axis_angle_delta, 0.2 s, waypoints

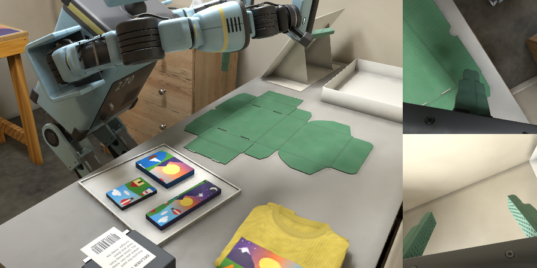R 721 60 391, 67 73 8, -9 19 -98, 100. L 375 179 138, -3 -5 -100, -56 83 -2, 0. Base. Camera 859 -1009 591, -37 79 -49, 90 44 3

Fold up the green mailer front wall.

right position: 2.3 -1.5 -3.0; rotation: 0.44 0.81 -0.38 22.2
left position: -0.2 -1.0 -0.2; rotation: 0.92 0.22 0.32 0.5; gripper: 0.0
base: 0.0 0.0 0.0
